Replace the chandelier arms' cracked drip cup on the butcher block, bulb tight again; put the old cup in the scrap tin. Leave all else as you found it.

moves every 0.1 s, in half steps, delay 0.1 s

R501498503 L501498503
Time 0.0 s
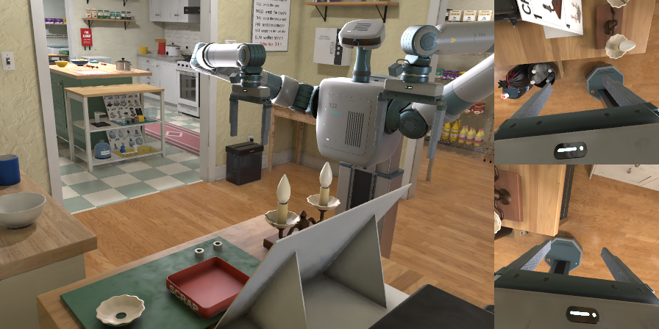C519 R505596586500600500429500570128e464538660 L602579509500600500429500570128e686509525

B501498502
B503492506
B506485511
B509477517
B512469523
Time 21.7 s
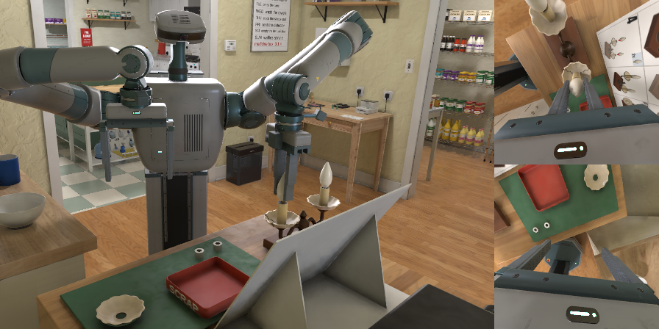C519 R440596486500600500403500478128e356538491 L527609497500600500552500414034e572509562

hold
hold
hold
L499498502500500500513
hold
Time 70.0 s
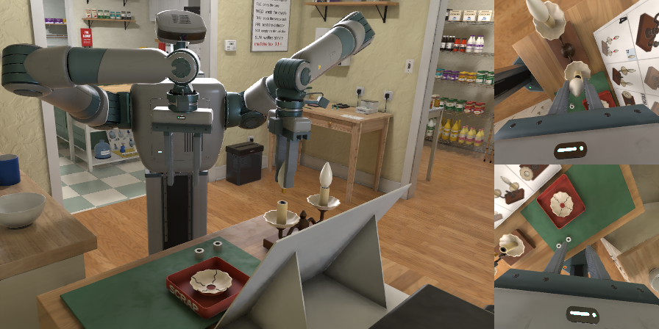C519 R467597481500600500400500501046e382535487 L527600498500600500541500409034e575509566

L498534495
L497532497
L497528501
L497524501
hold
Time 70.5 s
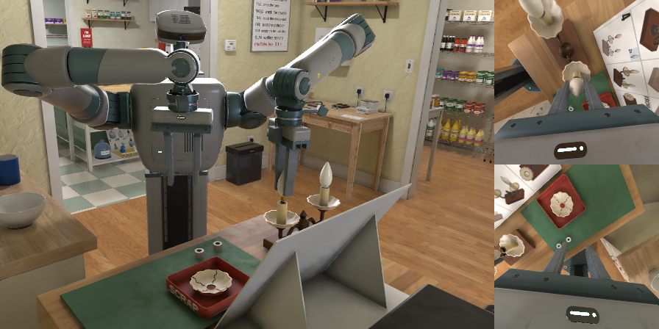C519 R467597481500600500400500501046e382535487 L527606497500600500541500409034e574511563

hold
hold
L499500504
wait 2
L499500504500546500500e514524490
L499502504498592499500
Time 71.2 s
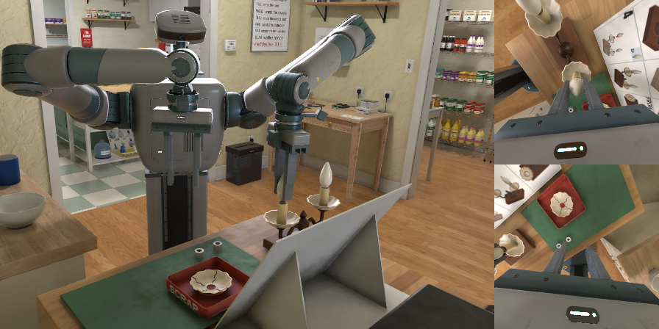C519 R466596481500600500400500501046e382535487 L527608497500600500541500409034e575512562

L499502502498630499500e532552484
L499504502498644499500
L499504502500650500500
L499504502500652500500e525552484
L499504502500654500500
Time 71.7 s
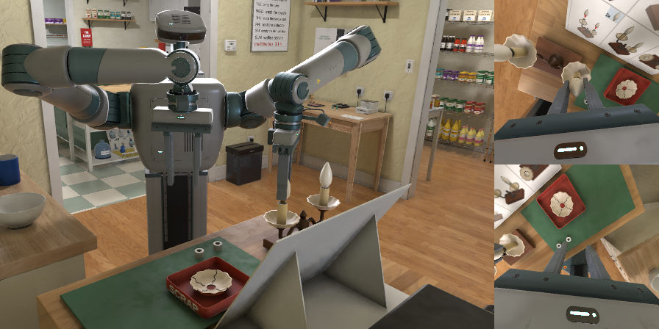C519 R467596481500600500400500501046e382535487 L527608497500600500466500406034e580519561

L499504502500654500500e523550485
L499504502500654500500
L499504502500654500500e519548484
L497504501500652500500
L497504501500652500500e515544484
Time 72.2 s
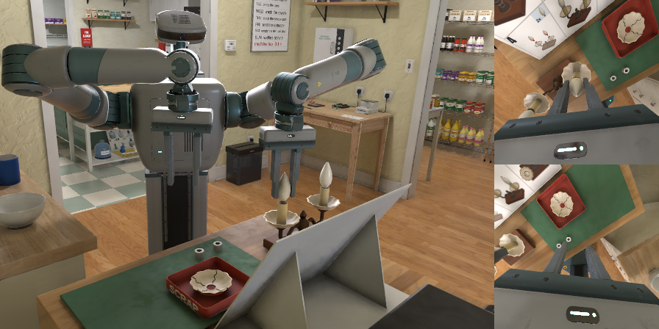C519 R467596481500600500400500501046e382535487 L527608498500600500402500482034e584527559

L497504501500652500500
L497504501500654500500e511540487
L497504501498654499500
L497504501498654499500e509540486
L497504501500654500500
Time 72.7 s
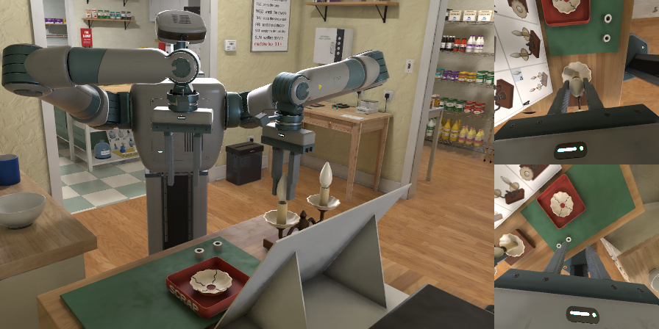C519 R467597481500600500400500501046e382535487 L527609497500600500435500576034e587534558

L497504501500654500500e508538486
L497504503500652500500
L497504503500648500500
L497504503500646500500e500510494
L497504503500646500500
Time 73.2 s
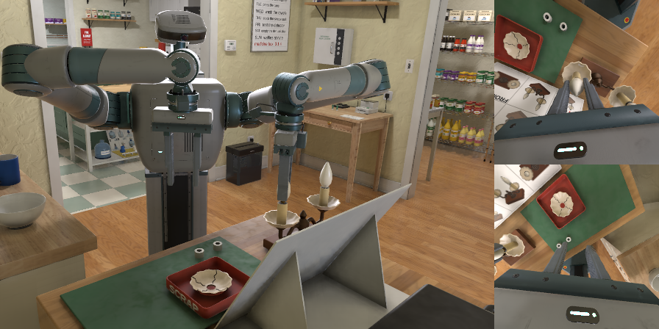C519 R467597481500600500400500501046e382535487 L527609497500600500532500595034e588540556

L497504503500646500500
L497504503500646500500e498502495
L497504503500648500500
L497504503500650500500
L497504503500652500500e503520493
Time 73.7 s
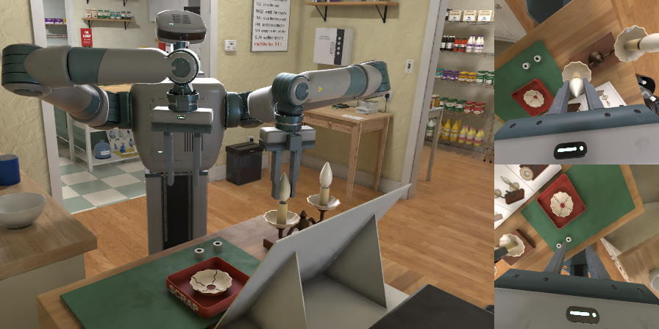C519 R467596481500600500400500501046e382535487 L527609497500600500597500526034e589540556

L499504504500652500500
L499504504500620500500e504528491
L499504504500576500500
hold
hold
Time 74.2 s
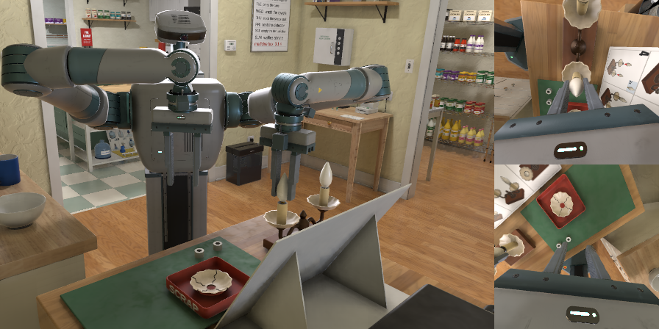C519 R466596481500600500400500501046e382535487 L527609497500600500581500441034e589543555

hold
hold
L499504504500500500513
hold
hold
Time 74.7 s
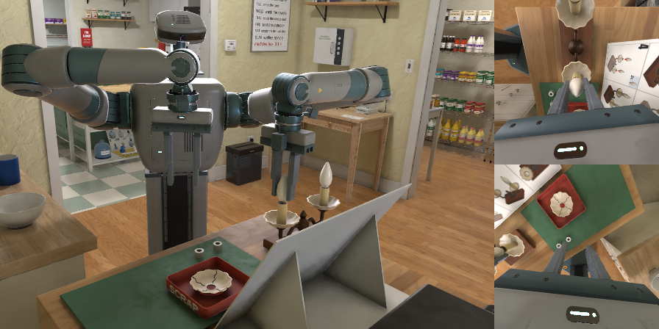C519 R466596481500600500400500501046e382535487 L527609497500600500577500436039e589544555

hold
hold
L497496501500468500500e494484500
L497496501500424500500
L497496501500386500500
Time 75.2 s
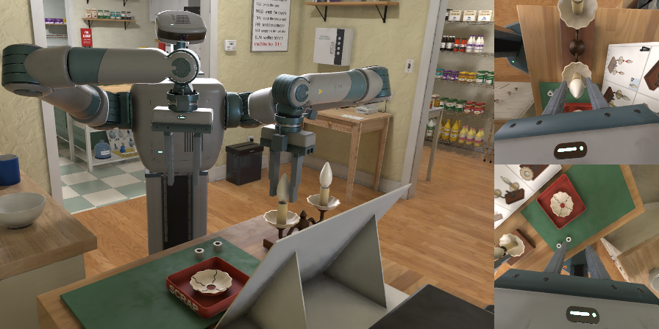C519 R467596481500600500400500501046e382535487 L527610497500600500582500442047e589543555

L497496501500366500500e490472503
L497498501500358500500
L497498501500354500500e489476500
L499498502500354500500
L497498503500352500500e489474502
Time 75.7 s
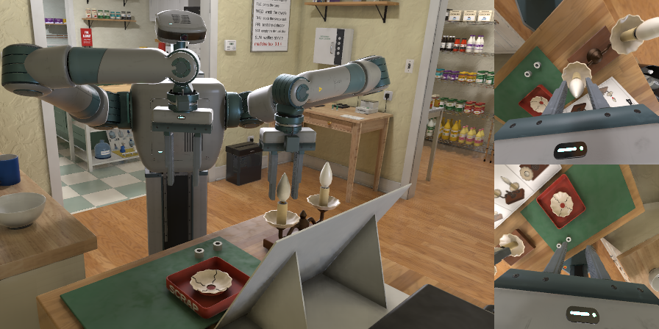C519 R467596481500600500400500501046e382535487 L527609497500600500596500530047e588537557

L499496504500354500500
L497496503500352500500e487474501
L499496502500354500500
L497498501500354500500
L497498501500354500500e482468502
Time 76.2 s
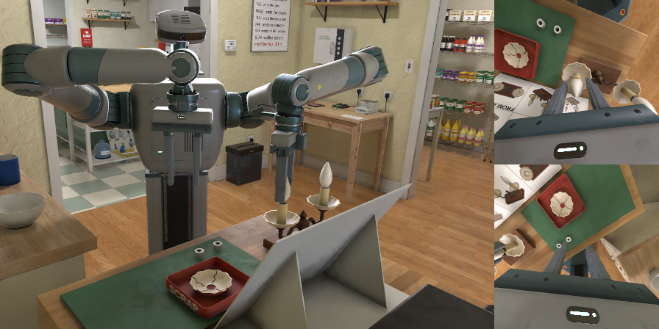C519 R467597481500600500400500501046e382535487 L527609497500600500526501597047e586531559

L497498501500352500500
L499498504500352500500
L499496502500352500500e478466502
L499496502500354500500
L497496501500354500500
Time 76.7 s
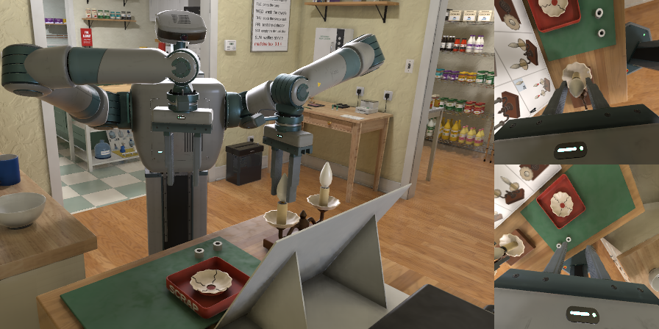C519 R467596481500600500400500501046e382535487 L527609497500600499432500574047e582523560

L497496501500354500500e472462500
L497498503502354501500
L497498501500354500500
L499498502500354500500
L499496502500354500500e465460502
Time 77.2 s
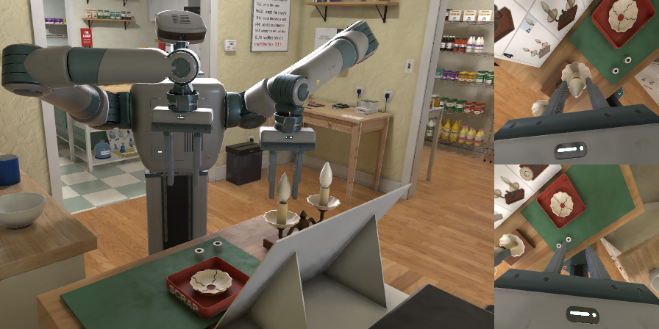C519 R467596481500600500400500501046e382535487 L527609497500600500401500483047e577515561

L499496502500352500500e476474502
L497496503500352500500e488488498
L499498502500352500500e495498496
L499498502500354500500e500502496
L499498502500356500500e500504496
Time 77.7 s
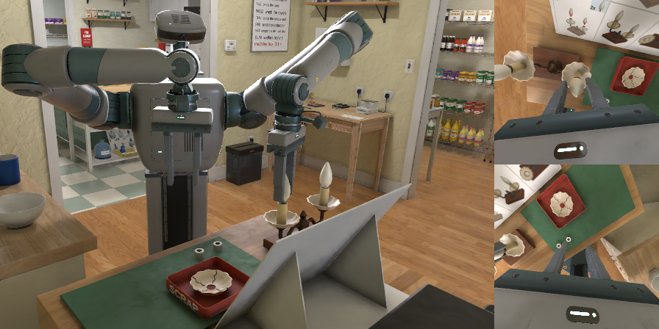C519 R467596481500600500400500501046e382535487 L527609497500600500462500408047e572509562

L497498503498386499500e500504496
L497498503498428499500
hold
L497498501500488500485
hold
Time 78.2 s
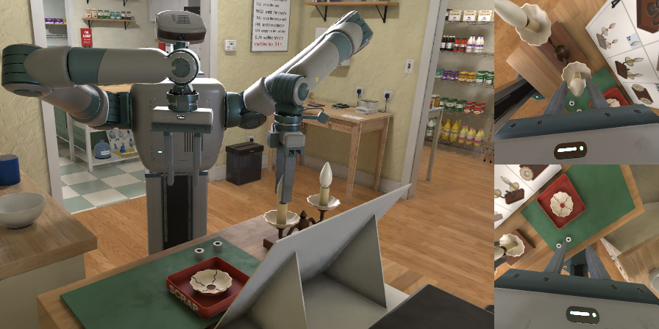C519 R467596481500600500400500501046e382535487 L527609498500600500521500402047e572509562

L499498502500500500500
hold
hold
L499498502500500500497
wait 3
L499500502500546500500e521530489
L499500502500590500500
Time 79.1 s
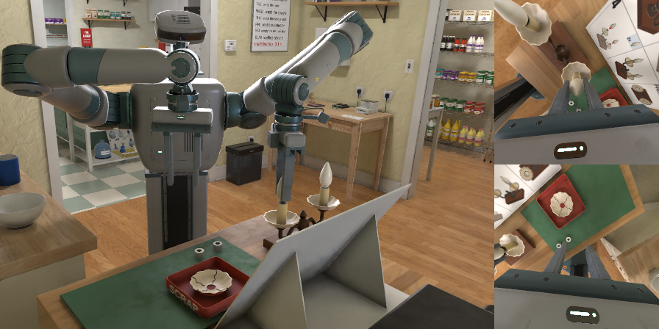C519 R466596481500600500400500501046e382535487 L527609497500600500522500402034e572509562

L499502502500626500500e540558485
R499500502 L499502502500640500500
L499502502500644500500
L499502502500646500500e529550485
L499502502500648500500
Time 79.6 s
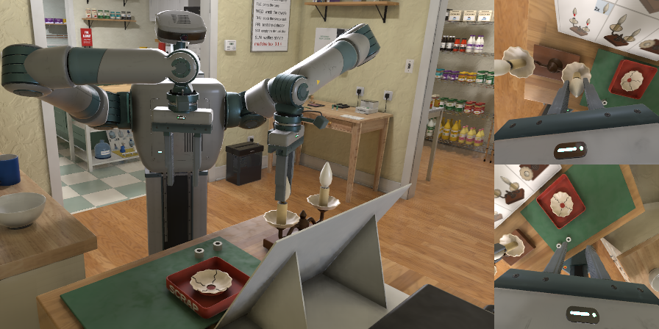C519 R467597481500600500400500501046e382535487 L527609497500600500450500414034e579518561

L499502502500648500500e525550486
L499502502500648500500
L499502502500648500500
L497502501500648500500e516544485
L497502501500648500500
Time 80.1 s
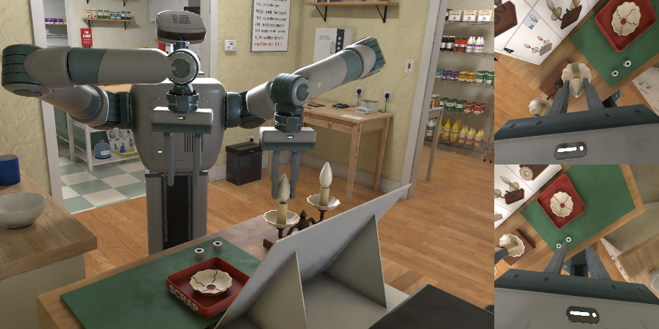C519 R467597481500600500400500501046e382535487 L527609497500600500400500496034e584526559

L497502501500648500500
L497502501500648500500e511538487
L497502501500648500500
L497502501500646500500e511540487
L497502501500646500500
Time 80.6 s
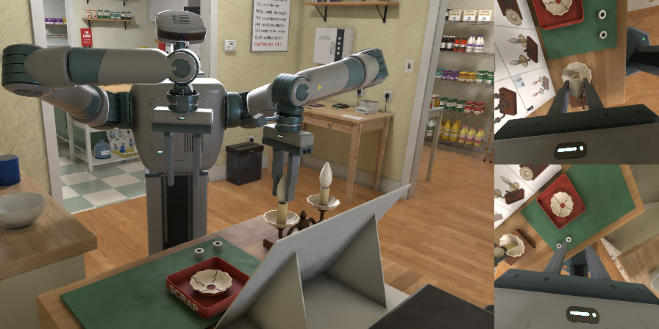C519 R467597481500600500400500501046e382535487 L527609497500600500443500582034e586533558

L497502501500644500500
L497502501500642500500
L497502501500640500500e499498497
L497502501500642500500
L497502501500644500500
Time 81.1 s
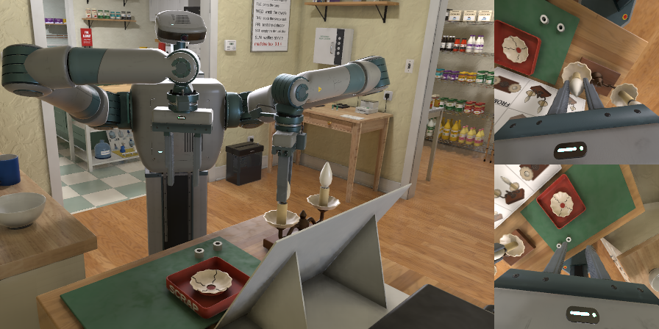C519 R467597481500600500400500501046e382535487 L527609497500600500536500593034e588537557

L497502501500644500500e500506496
L497502501500644500500e499502497
L497502503500644500500
L499502504500646500500
L499502504500646500500e507528492
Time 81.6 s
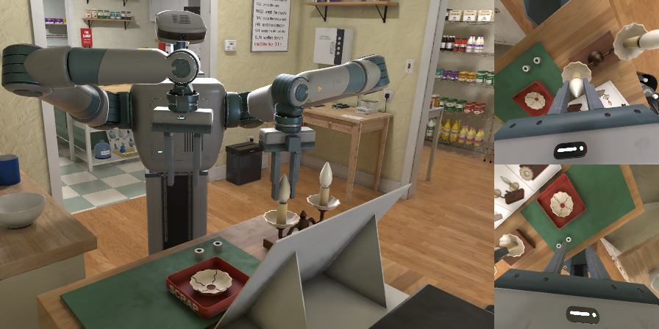C519 R467597481500600500400500501046e382535487 L527609497500600500598500522034e587536557

L499502504500646500500
L499502502500616500500
L499502502500572500500
hold
L499502502500512500500
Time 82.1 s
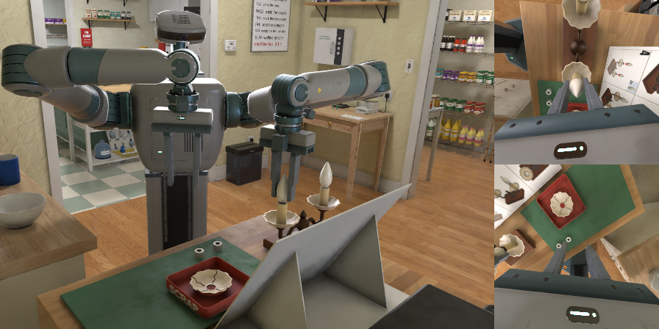C519 R467597481500600500400500501046e382535487 L527610497500600500580500440034e589540556

hold
hold
L499502502500500500513
hold
hold
